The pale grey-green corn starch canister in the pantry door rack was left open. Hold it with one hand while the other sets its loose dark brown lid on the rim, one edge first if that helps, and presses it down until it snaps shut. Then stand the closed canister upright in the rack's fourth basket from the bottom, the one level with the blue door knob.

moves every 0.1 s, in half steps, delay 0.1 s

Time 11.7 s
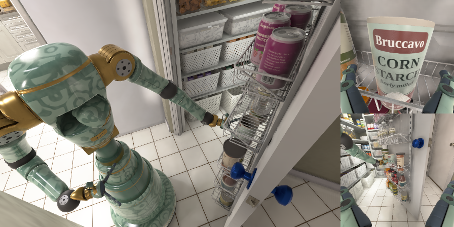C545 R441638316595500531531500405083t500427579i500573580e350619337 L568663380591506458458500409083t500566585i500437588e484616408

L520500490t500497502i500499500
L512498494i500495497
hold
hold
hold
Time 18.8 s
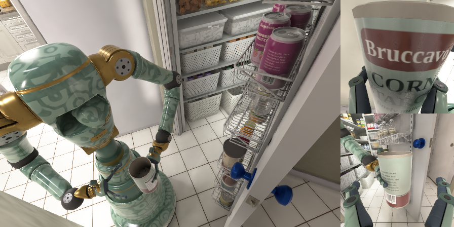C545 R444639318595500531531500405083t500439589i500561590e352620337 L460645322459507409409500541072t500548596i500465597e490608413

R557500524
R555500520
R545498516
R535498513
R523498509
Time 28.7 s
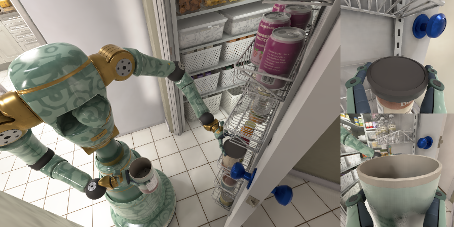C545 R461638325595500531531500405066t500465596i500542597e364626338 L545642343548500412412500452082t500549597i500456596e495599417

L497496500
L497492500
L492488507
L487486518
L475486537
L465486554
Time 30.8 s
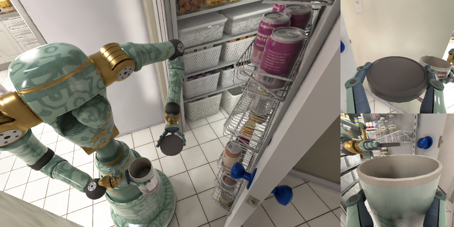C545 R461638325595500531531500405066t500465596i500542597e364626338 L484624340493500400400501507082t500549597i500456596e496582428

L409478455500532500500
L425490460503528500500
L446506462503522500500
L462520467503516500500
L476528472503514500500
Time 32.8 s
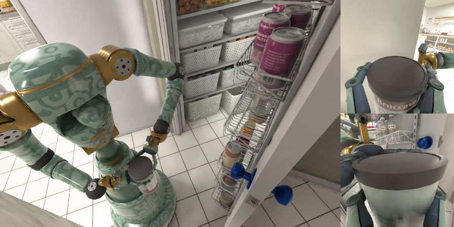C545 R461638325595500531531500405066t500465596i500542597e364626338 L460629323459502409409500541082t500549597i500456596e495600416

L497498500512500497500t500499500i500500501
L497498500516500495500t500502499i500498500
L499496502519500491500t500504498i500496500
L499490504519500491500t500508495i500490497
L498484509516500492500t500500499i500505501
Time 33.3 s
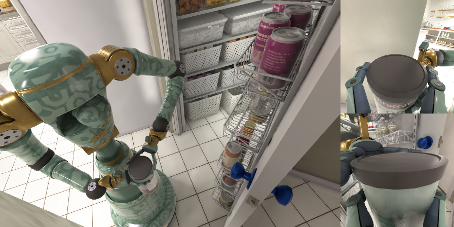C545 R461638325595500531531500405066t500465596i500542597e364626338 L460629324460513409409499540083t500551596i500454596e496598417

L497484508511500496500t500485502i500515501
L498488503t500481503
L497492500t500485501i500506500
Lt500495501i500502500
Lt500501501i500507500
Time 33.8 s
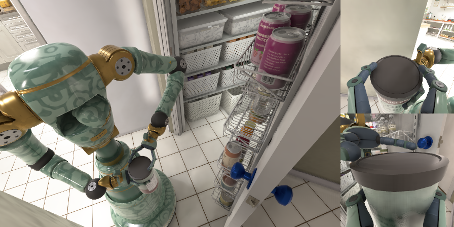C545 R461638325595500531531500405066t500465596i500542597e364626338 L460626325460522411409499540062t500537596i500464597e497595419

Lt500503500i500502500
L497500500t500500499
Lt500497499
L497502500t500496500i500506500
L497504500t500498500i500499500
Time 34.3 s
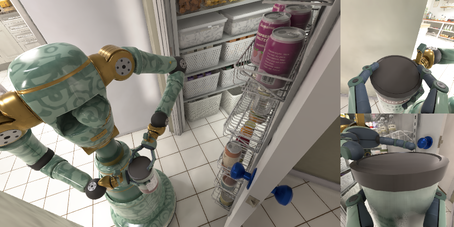C545 R461638325595500531531500405066t500465596i500542597e364626338 L460626325460522411409499540059t500536596i500466597e497595419

L498508499i500499500
L498510499i500497500
R497498500 L497510500
L496512502i500497500
L498514503
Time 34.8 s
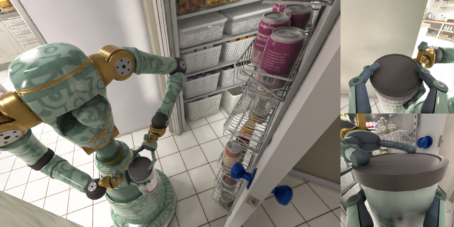C545 R461639325595500531531500405066t500465596i500542597e364626338 L460628325460521411409499540056t500535596i500468597e497596418

L499514502t500500501i500497500
L499514502i500497500
Rt500535491i500445489 Li500496500
hold
R497492500500500500500
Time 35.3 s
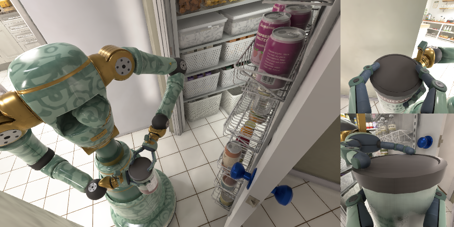C545 R461639325595499531531500405066t500465596i500542597e364626338 L460629325460520411409499541056t500534597i500468597e497596418

Li500495500
hold
L497510500i500494500
L497502500t500501500
L499494502t500506499i500488499
L500490500t500518498i500474495
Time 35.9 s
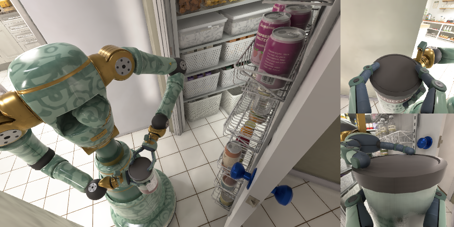C545 R461639325595499531531500405066t500464595i500541597e365626338 L460628325460521411409498541056t500534597i500467597e497596418

L498490499t500528491i500465487
R497500500 L496492499497500500500t500524490i500470483
L497494500493500502500t500511494i500493495
L497498500489500504500t500501500i500506503
L497502500486500505500t500497502i500508505
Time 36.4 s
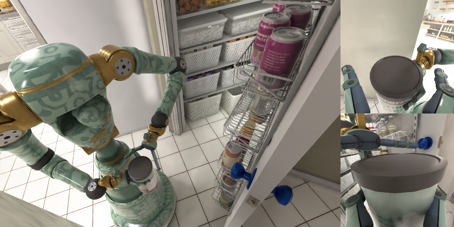C545 R461638325595499531531500405066t500464595i500541597e364626338 L460626325460519410409499540083t500562588i500433586e497595419

L497510498485498507500t500497502i500504502
L495518494484500505500i500501499
L494524491485500507500i500499498
L493524490486500505500
L492520494i500498497
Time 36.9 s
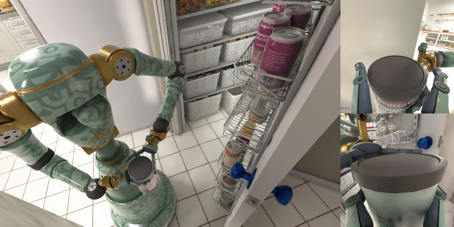C545 R461638325595500531531500405066t500464595i500541597e364626338 L460630324460505409408499540083t500559591i500444594e495600416

L494514495497500500500i500498497
L497508498i500498497
Li500497496
Li500497495
Li500498496
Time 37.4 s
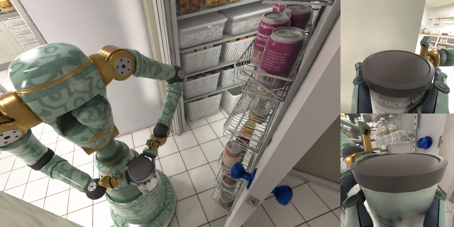C545 R461639325595500531531500405066t500464595i500541597e364626338 L459633322460501408408499540083t500559591i500444594e494603414

Li500498498
R497498500 Lt500489506i500509506
Lt500488505i500509506
Lt500489504i500510505
Lt500493501i500511502
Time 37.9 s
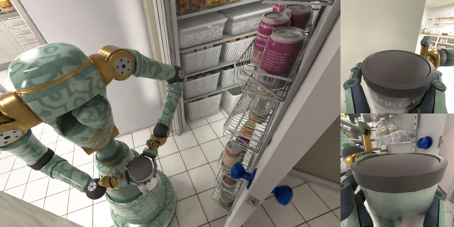C545 R461638325595500531531500405066t500464595i500541597e364626338 L459633322460501408408499540083t500551595i500448595e494603414

Li500513501
Lt500497500i500512500
Lt500499500i500505500
Lt500495503i500506502
Lt500488503i500515502
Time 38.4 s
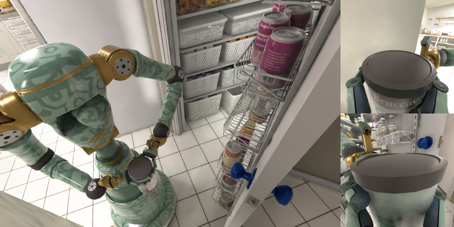C545 R461639325595500531531500405065t500464595i500541597e364626338 L459633322460501408408499540074t500545596i500460596e494603414

Lt500483503i500522501
hold
Lt500482501i500524499
Lt500483501
Lt500484501
hold
Rt500519499i500472501
Rt500501500i500500501
Rt500498500i500502500
Rt500498501i500503501
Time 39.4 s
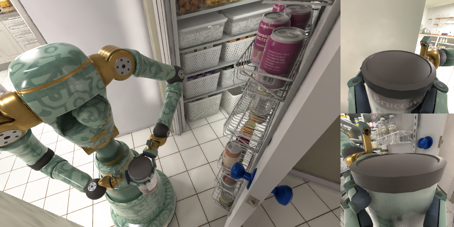C545 R461638325595500531531500405072t500461595i500544597e364626338 L459633322460501408408499540071t500544596i500462597e494603414

Rt500493501i500508498
Rt500482496i500517492
Rt500483494i500517490
Rt500490496i500514491
Rt500498499i500501499
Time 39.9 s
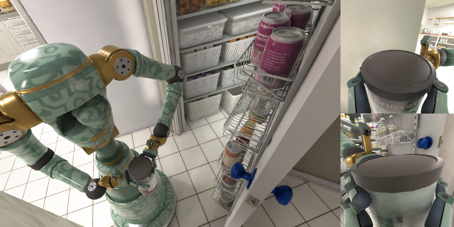C545 R461638325595500531531500405083t500442591i500561590e364626338 L459633322460501408408499540071t500543596i500462597e494603414

Ri500495503
R491498498
R482498494
R464500488
R441500482i500499501 L500496503
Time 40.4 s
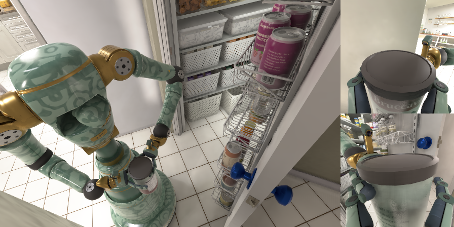C545 R459638324595500531531500405083t500442591i500559591e363626338 L459633322460501408408499540071t500543596i500462597e494603414

R427500478 L511490508500496500500
R423498476 L530480517500490500500
R435498480 L550470530500486500500
R455498487 L566460539498482499500
R473500493 L577454544498480499500
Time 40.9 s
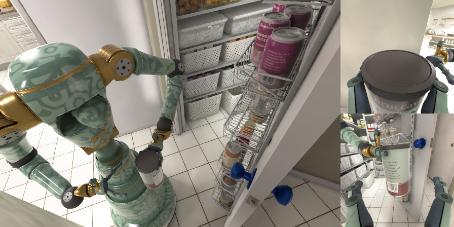C545 R442638318595500531531500405083t500442591i500558592e351620337 L467629327467501406406499533071t500543596i500462597e495598419

L578454545500478500500
L580454544500478500500
L580454544498478499500
L580454544498478499500
L580454544500476500500
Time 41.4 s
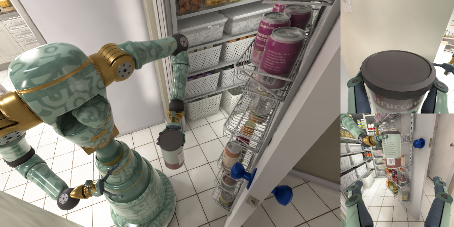C545 R440638318595500531531500405083t500442591i500558592e349618338 L489617339486500401401500514071t500543596i500462597e500575426

L578452545500476500500
L576450546498476499500
L568444545498476499500
L562438548500474500500
L556432549500472500500
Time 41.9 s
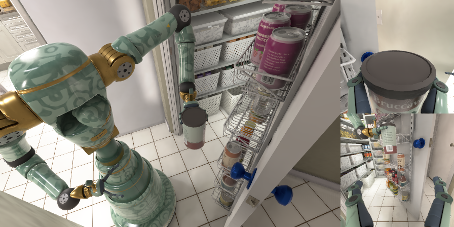C545 R440638318595500531531500405083t500442591i500558592e349619338 L510604351508500400400500492071t500543596i500462597e503549421

L550430550500470500500
L549428551500470500500
L549428551500470500500
L549430548498472499500
L547432547498472499500
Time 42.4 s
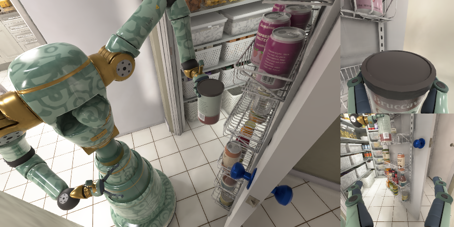C545 R440638318595500531531500405083t500442591i500558592e349618338 L525586365535500406406500465071t500543596i500462597e495527416

L539442538500476500500
L525458526500484500500
L512476514500492500500
L504490505
hold
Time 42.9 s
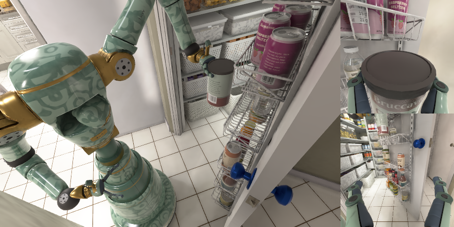C545 R440638318595500531531500405083t500442591i500558592e349619338 L533575372548500413413499452071t500543596i500462597e487517414

hold
hold
hold
L504496491501494498500
L515496479501488498500e497506510
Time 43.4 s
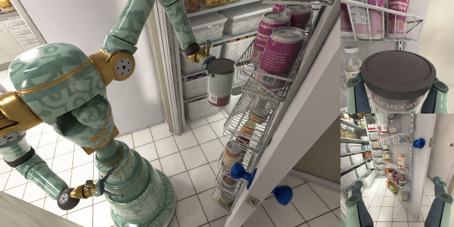C545 R440638318595500531531500405083t500442591i500558592e349618338 L534575372549500413413500451071t500543596i500462597e487517414

L528494461500480500500e499514519
L540494450500476500500
L544496443502472501500
L547498440502470501500
L543498442500472500500e538520476
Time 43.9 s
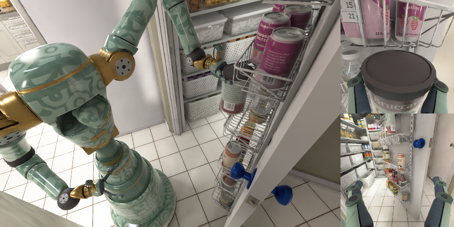C545 R440638318595500531531500405083t500442591i500558592e349619338 L544574361566501425425500434071t500543596i500462597e489521416

L540500450500474500500e538518468
L527504463500480500500
L515512479500488500500
L505528494
L498544499
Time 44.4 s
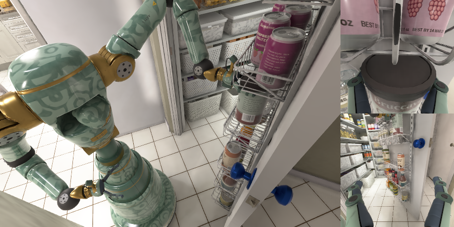C545 R440638318595500531531500405083t500442591i500558592e349619338 L553577351578501437437500422071t500543596i500462597e498526411

L497550500
L497548500e526544499
L497536500
L497524500
L497512500
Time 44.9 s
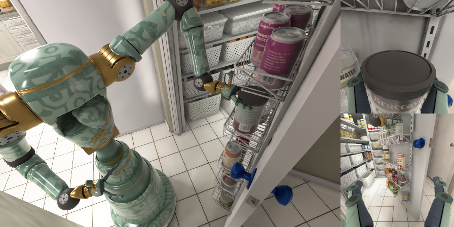C545 R440638318595500531531500405083t500442591i500558592e349619338 L553589351578501437437500422071t500543596i500462597e504536411

L496506499
hold
L497500500
hold
hold
L497498500
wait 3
Lt500491501i500514501
Lt500499501i500503501
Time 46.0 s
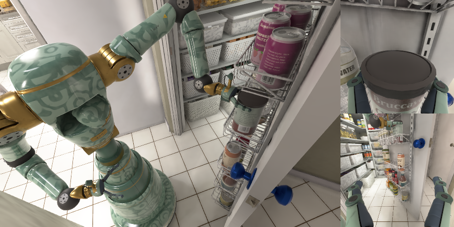C545 R440638318595500531531500405083t500442591i500558592e349619338 L553590351578501437437500422073t500544596i500461597e505539412

Lt500502500i500498500
Lt500503500i500497500
Lt500506500i500492501
Lt500515493i500481494
Lt500510494i500485494
Lt500505497i500492496
hold
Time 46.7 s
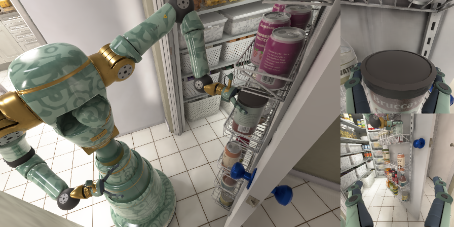C545 R440638318595500531531500405083t500442591i500558592e349619338 L553590351578501437437500422083t500558591i500443592e505539412

hold
hold
hold
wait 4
L493498502
L487498508
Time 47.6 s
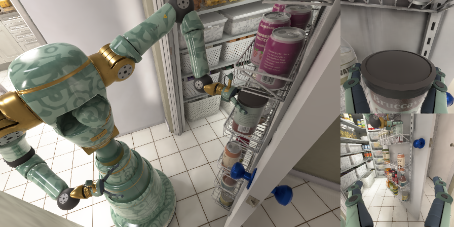C545 R440638318595500531531500405083t500442591i500558592e349619338 L553590351578501437437500422083t500558592i500442592e505539412

L477498518
L461500529
L449498539
L441496546e484472498
L438496547e485472497
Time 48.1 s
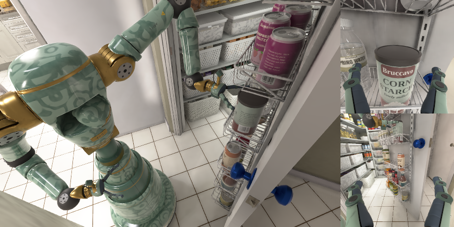C545 R440638318595500531531500405083t500442591i500558592e349619338 L544590358578501437437500422083t500558592i500442592e502535414

L440498545e488478496
L449498539
L464498528
L478498516
hold
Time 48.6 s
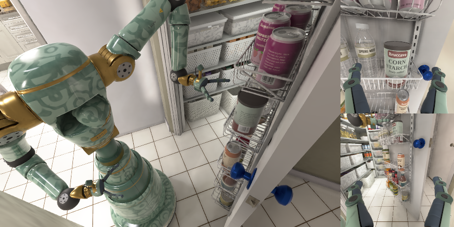C545 R440638318595500531531500405083t500442591i500558592e349619338 L532590368578501437437500422083t500558592i500442592e499530413

hold
hold
L497498500
hold
hold
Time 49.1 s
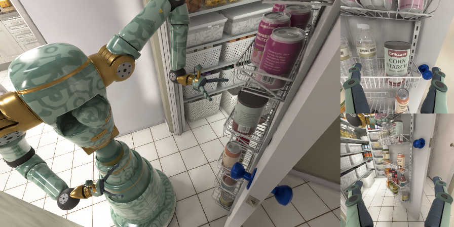C545 R440638318595500531531500405083t500442591i500558592e349619338 L531590368578501437437500422083t500558592i500442592e499529413

hold
hold
hold
hold
hold
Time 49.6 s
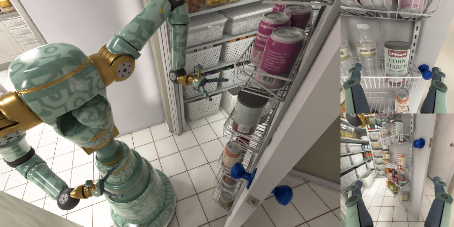C545 R440638318595500531531500405083t500442591i500558592e349619338 L531590368578501437437500422083t500558592i500442592e499529413

done
